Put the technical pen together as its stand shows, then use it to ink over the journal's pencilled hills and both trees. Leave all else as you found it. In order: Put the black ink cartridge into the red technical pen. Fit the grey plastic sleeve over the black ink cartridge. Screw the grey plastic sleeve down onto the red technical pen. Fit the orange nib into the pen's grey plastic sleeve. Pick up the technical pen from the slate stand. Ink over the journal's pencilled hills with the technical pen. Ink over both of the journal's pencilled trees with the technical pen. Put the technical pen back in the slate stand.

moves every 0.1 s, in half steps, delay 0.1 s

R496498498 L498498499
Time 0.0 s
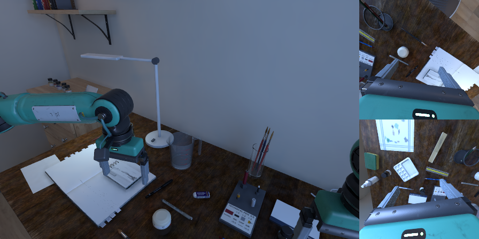C528 R569597298499600500404499528110e556545205 L462604352500600500404500528110e371561370

B505498502
B516494506
B530488512
B542484517
B548482519
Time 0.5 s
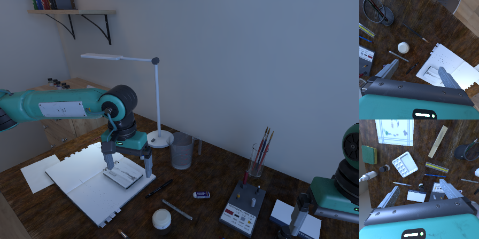C528 R574597313499600500403499525110e564545220 L466603363500600500403500525110e375561378

B545483517
B536487514
B522492510
hold
hold
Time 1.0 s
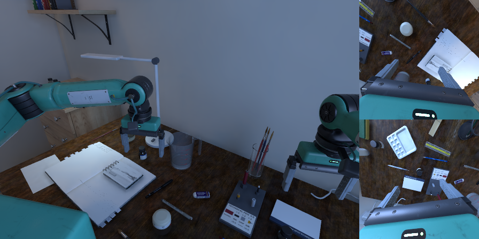C528 R581598335499600500402499520110e575545240 L471604380500600499402500521110e378561391

L496496494
hold
hold
hold
hold
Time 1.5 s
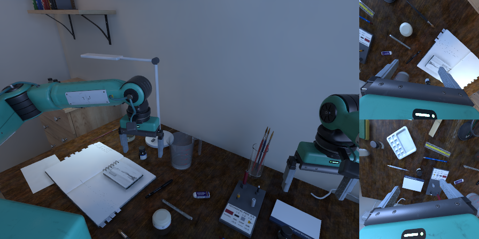C528 R581598334499600500402499520110e575545240 L470604379500600499402500521110e378561390

hold
hold
hold
hold
R499498497
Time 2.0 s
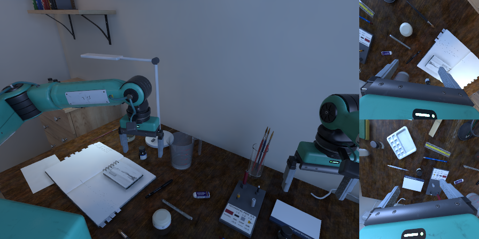C528 R581597334499600500402499520110e575545240 L470604379500600500402500521110e378561390

R502500496502502501500
R504506495501504503500e506516501
R509512495503508504500e510526498
R513516495503510504500e512534497
R518520495504512506500e512538497
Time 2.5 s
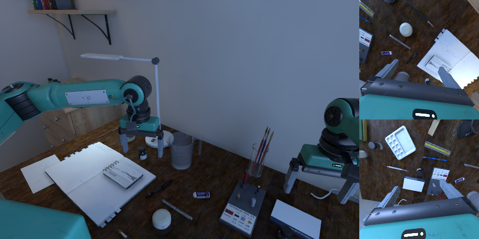C528 R583600333497600502403496525110e576549239 L470604379500600500402500521110e378561390

R519528498503514508500e516548499
R519534502505514509500e517552501
R517540506505514509500e518560504
R515544511503516508500e519564511
R509546518502516510500e519566520
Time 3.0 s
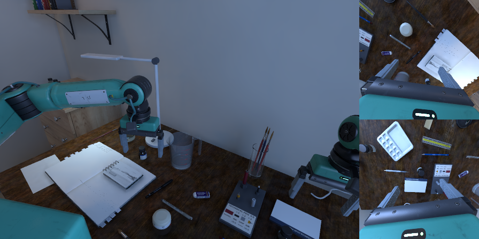C528 R588610335489599506408487538110e580563239 L470604379500600500402500521110e378561390

R506548525502514510500e519566529
R502550534500512509500e520566538
R496548542498510508500e520562547
R490546549498510508500e519558553
R487540556498508504500e514552560
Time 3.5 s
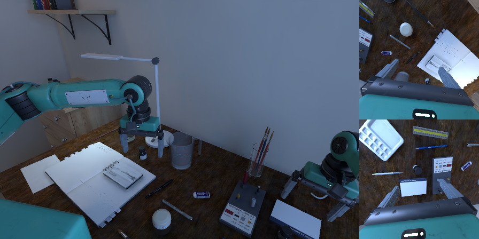C528 R589624345481598507414480548110e584579249 L470604379500600500402500521110e378561390

R483534560497506501500e511544565 Le505500498
R478526565497506501500e511536571
R477518567496504498500e507522574 Le504504500
R476514566495502496500e505512573
R478502565497502492500e503504574
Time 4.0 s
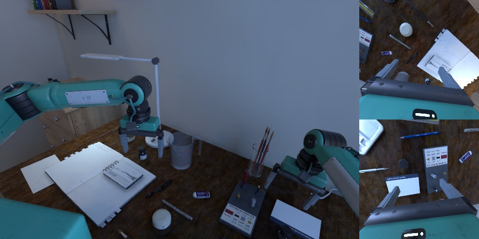C528 R584631362481598504416482552110e586586267 L470604379500600500402500521110e378561391

R480496561496502489500e500498571
R483490556497502488500e498490565
R484486552497502488500e496486560
R485482546499502488500e496484556
R488482541499502488500e495482548
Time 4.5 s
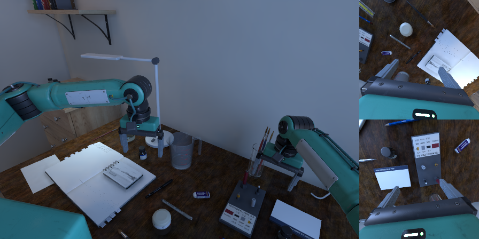C528 R579629377491600501416492554110e585584283 L470604379500600500402500521110e378561391

R491480533499502488500e494480541 Le500500500
R494482526500502491500e494482532
R495484520501502494500e494486526
R496488514500500496500e495486520
R497492505500500496500e497494516
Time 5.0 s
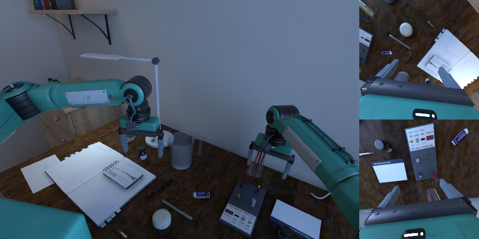C528 R578625384499600501416499555110e584579290 L470604379500600500402500521110e378561390

R497494501
hold
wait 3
R496496498
R495494497
hold
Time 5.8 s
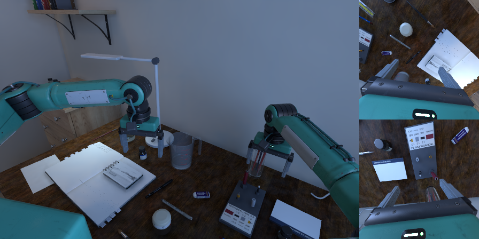C528 R578625384500600501417500555110e584579291 L470604379500600500402500521110e378561390

hold
hold
R498498499500500500460
R498498499500500500460
R496498498500500500460
R497498496500500500460
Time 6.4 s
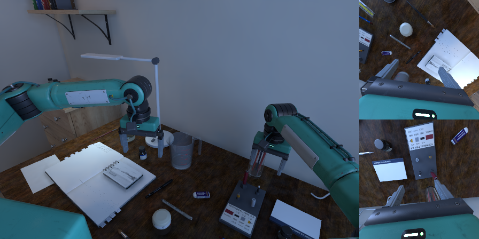C528 R578625384500600501417500555072e584579291 L470604379500600500402500521110e378561390

R499496497500500500466
R498496499
hold
hold
R498502499
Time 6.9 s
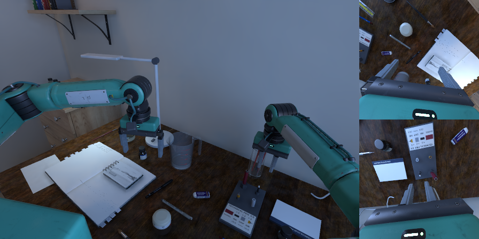C528 R578625384500600500417499555030e584579291 L470604379500600500402500521110e378561390

R499510502
R501520507
R502532510
R500534509
R500528504
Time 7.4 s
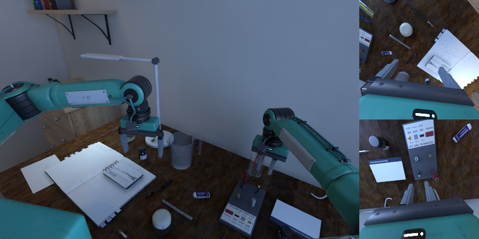C528 R578631386500600500416500555030e583581292 L470604379500600500402500521110e378561390

R498514499
hold
hold
hold
R498508499
R498520499
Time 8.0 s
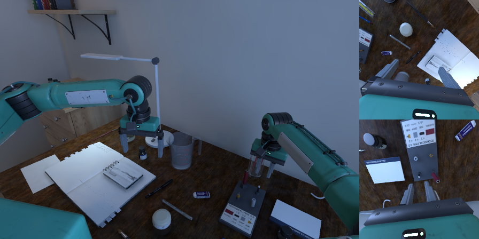C528 R578634386500600501417500555030e583582292 L470604379500600500402500521110e378561390

R498538499
R498552499
R498558499
R498554499
R498540499e498504508
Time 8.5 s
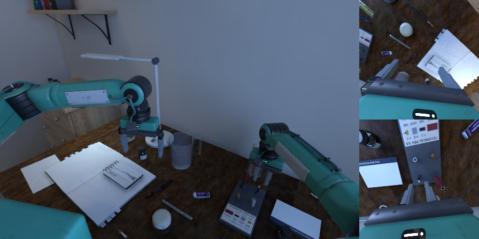C528 R578647386500600500417500555030e583586293 L470604379500600500402500521110e378561390

R496526498e498502504
R498510499
hold
R498498499
R496496498500500500470
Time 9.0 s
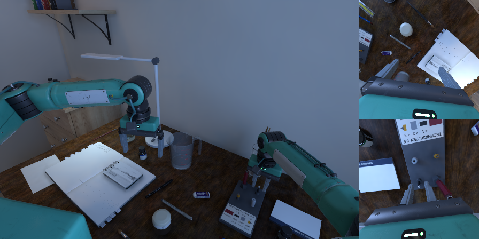C528 R578652386500600500417500555030e583586293 L470604379500600500402500521110e378561390

hold
hold
R498498499
R498496499
R498484499
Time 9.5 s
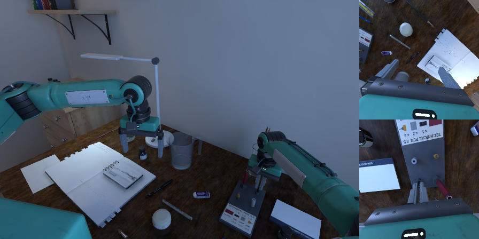C528 R578652386500600500417500555005e583586293 L470604379500600500402500521110e378561390

R498466499
R499438497
R496416498
R492400503
R482402509e494474522
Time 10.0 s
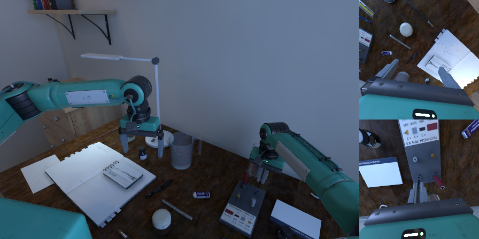C528 R578638387500600501417499555005e583582293 L470604379500600500402500521110e378561390

R460432528e489476537
R444468544
R451498539
R469510523
R486508507
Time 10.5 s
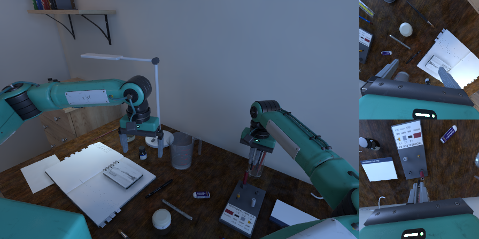C528 R568627395500600500417500555005e580579302 L470604379500600499402500521110e378561390

hold
hold
R498498499
R498500499
R498502499
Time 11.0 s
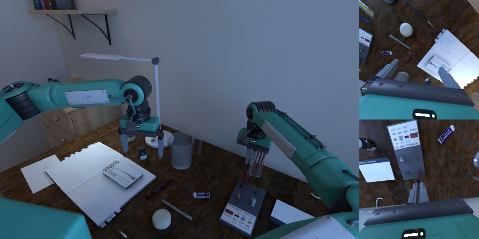C528 R567628395500600500417499555005e580579302 L470604379500600500402500521110e378561390

R496506498501500498500
R496508498
R498510499
R498514499
R498516499
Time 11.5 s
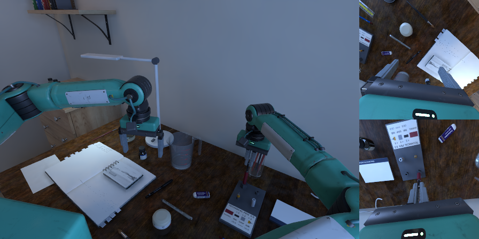C528 R567631395500600501417500555005e580580302 L470604379500600500402500521110e378561390

R496518498
R496520498
R499526497
R501526498
R499528497
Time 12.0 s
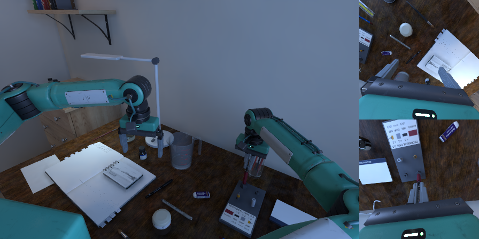C528 R567634395500600501417500555005e580582302 L470603379500600500402500521110e379561390

R499536497
R499540497
R501538498
R499528497
hold
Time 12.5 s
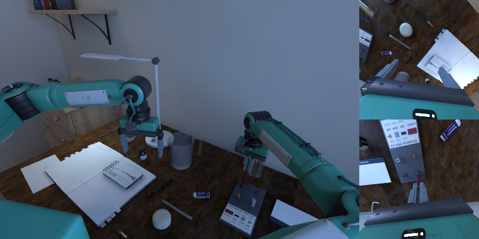C528 R567637396500600502417499555005e580583302 L470604379500600500402500521110e379561390

R499512497
R500500496
R499498497
hold
hold
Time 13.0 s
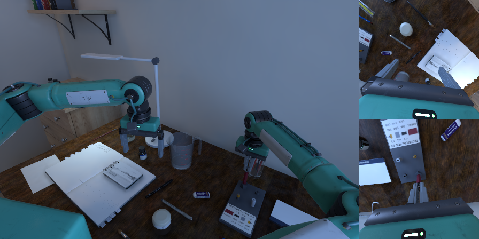C528 R567637396500600501417500555005e580583302 L471604379500600499402500521110e379561390

R497498496
R497498496500500500525
Re498494504 Le500502500
hold
hold
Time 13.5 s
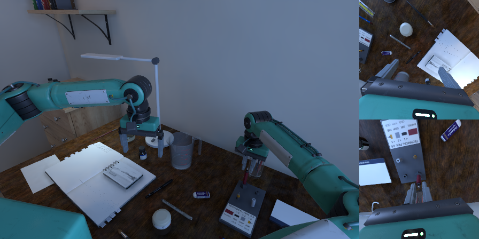C528 R567637395500600501417500555028e581582302 L470604379500600500402500521110e378561390

R498494499
R498488499500496500500
R498480499500490500500
R498468495500480500500
R498462486500472500500
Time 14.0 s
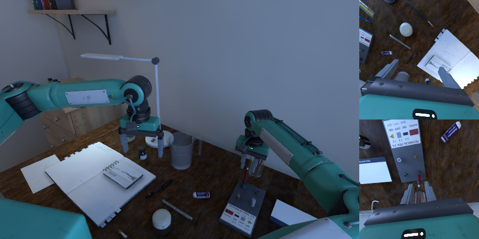C528 R567634395500600501414500551030e581581302 L470604379500600500402500521110e378561390

R500472467500468500500
R502490448501466498500
R503500437501464498500
R504502435500464500500
R503502437500464500500
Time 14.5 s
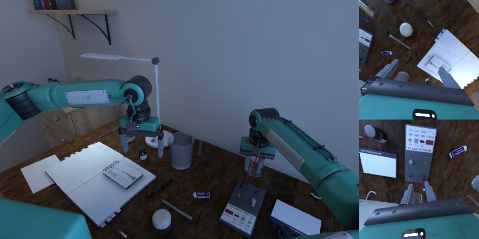C528 R568630384500600502402500522030e584581289 L470604379500600500402500521110e378561390

R500506443498464499500
R501518456498464499500
R500530471498466499500
R498544486500468500500e503506493
R497550496500468500500e502504501
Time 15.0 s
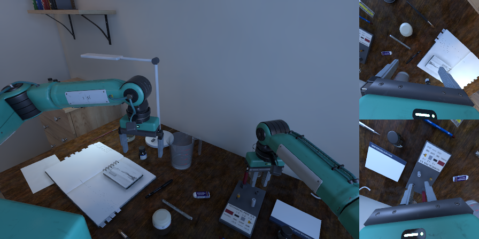C528 R569636373500600501401500490030e586583280 L470604379500600500402500521110e378561390

R498552499500468500500
R498548499500470500500
R498536499500478500500
R498522499500486500500
R496508498
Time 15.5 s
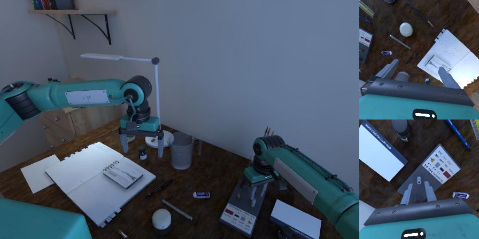C528 R569648373500600501406500465030e586585280 L470604379500600500402500521110e378561390

R497502496500498500500
hold
hold
R497504501
R497512501501500498500
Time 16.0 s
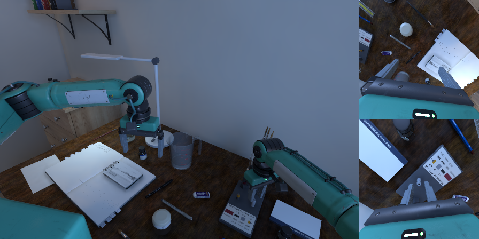C528 R569650373499600501407500464030e586585280 L470604379500600500402500521110e378561390

R497522501
R498528499
R498524499
R498516499
R498508499500500500500
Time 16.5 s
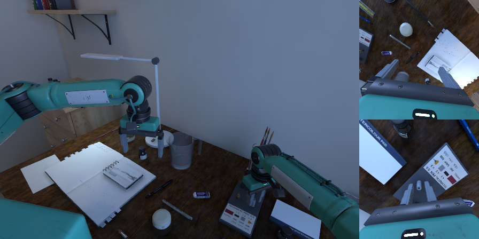C528 R569656373500600501407501463030e585586281 L470604379500600500402500521110e378561390

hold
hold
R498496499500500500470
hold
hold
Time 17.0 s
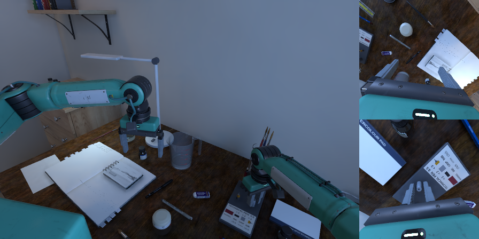C528 R569657373500600501407500463013e585586281 L470604379500600500402500521110e378561390

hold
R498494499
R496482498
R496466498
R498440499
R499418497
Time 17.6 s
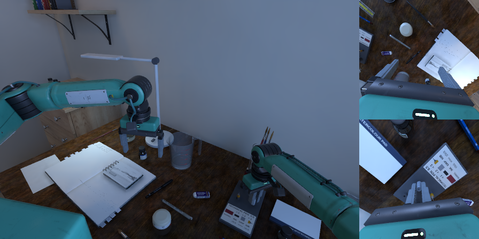C528 R569652373500600501407500463013e586585281 L470604379500600500402500521110e378561390

R498402499e500476504 Le504502500
R497400507
R495416539
R493444572
R491474589
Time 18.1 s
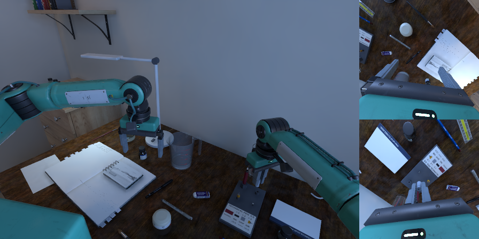C528 R569629379500600501407500463013e584580289 L470603379500600500402500521110e378561390

R492494587
R493504561e482498562
R495508533e489498532
R497506512e494496517
Re497498505
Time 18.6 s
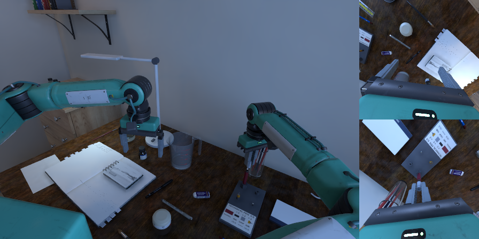C528 R567629395500600500407500463013e580579302 L470604379500600500402500521110e378561390

hold
hold
R496502498
R496506498
R498508499
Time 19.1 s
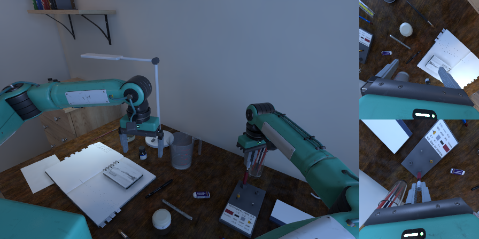C528 R567630395500600501407500463013e580579302 L470604379500600500402500521110e378561390

R499508497
R499512497
R496516498
R498514499
R498510499
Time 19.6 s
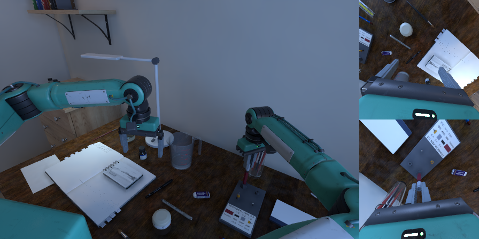C528 R567633395500600501407500463013e580580302 L470604379500600500402500521110e378561390

hold
hold
R498500499500542500500
R498500499500586500500
R496500498500604500500
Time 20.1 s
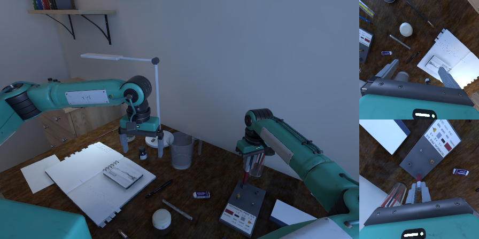C528 R567635395500600501401500483013e580581302 L470604379500600500402500521110e378561390

R496500498500604500500e498502504
R496500498502604501500
R498500499501606503500
R498500499501606503500e497500505
R496500498501606503500
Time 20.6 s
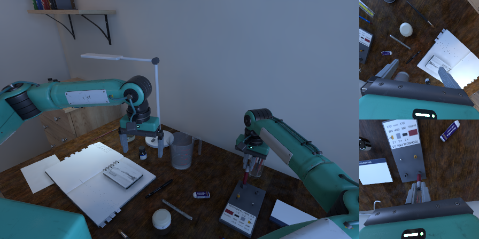C528 R567635395500600500429500571013e580582302 L470604379500600500402500521110e378561390

R496500498502606501500
R496500498502604501500e498500504 Le503502499
R498500499502604501500
R498500499502606501500
R497500501502606501500e497498505
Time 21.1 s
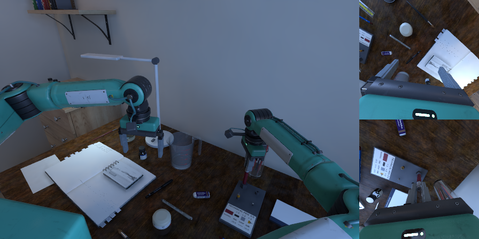C528 R567635395501600500507500600013e580581302 L470604379500600500402500521110e378561390

R497500501502606501500
R497500501502606501500
R498500499502598501510
R498500499502562501500
hold
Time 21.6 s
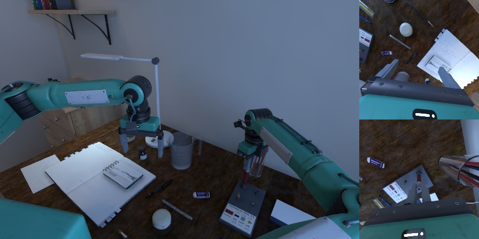C528 R567635395500600500588500547023e580582302 L470604379500600500402500521110e378561390

hold
R496496498501492498500
R496496498501458498500e498498504
R496496498500418500500
R498496499500396500500
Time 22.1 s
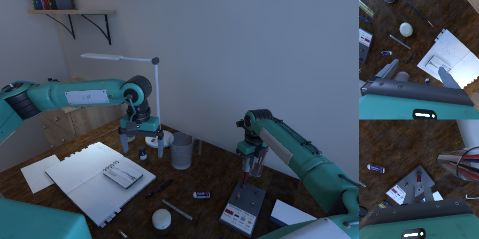C528 R567635395500600500584499554023e580582302 L470604379500600500402500521110e378561390

R498498499501394498500e497498505
R498498499499394497500
R497496496498394499500
R497498496498394499500
R498498499500392500500e498498504 Le500502500
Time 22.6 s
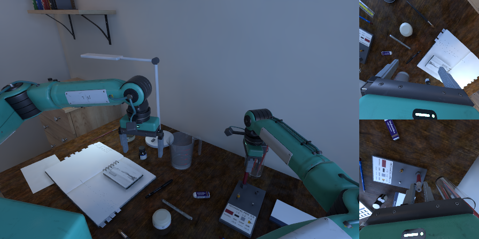C528 R567635395500600500495500600023e580582302 L470604379500600500402500521110e378561390

R498498499500392500500
R498496499501394498500
R499498497499396497500
R498498499499394497500e497498507
R498498499498394499500
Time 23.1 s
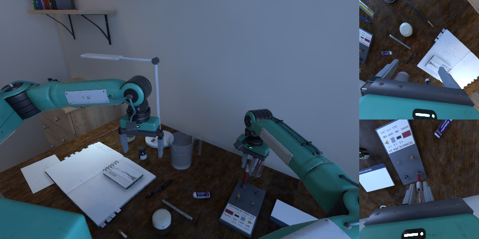C528 R567635395500600501420500560023e581582302 L470604379500600500402500521110e378560390

R496496498500394500500
R496496498500392500500e498500504
R498496499501394498500
R498496499499394497500
R497498496499394497500
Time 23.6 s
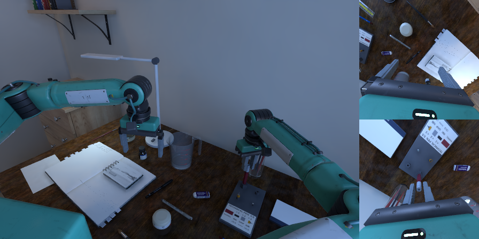C528 R567635395500600501409500458023e580582302 L470604379500600500402500521110e378560390

R498498499498392499500e497498505 Le500502500
R499498497498394499500 Le504512502
R498496499501394498500
R496498498501394498500
R496498498500392500500e497500505
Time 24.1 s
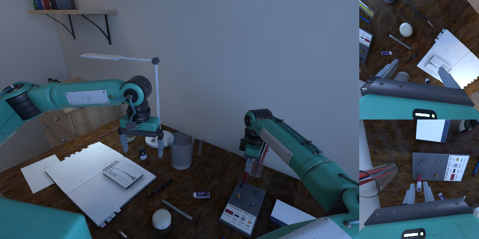C528 R567635395500600501484501401023e580582302 L470604379500600499402500521110e378561391

R498498499498400499500
R498496499501438498500
hold
R499496497500496500500
R499498497500500500477
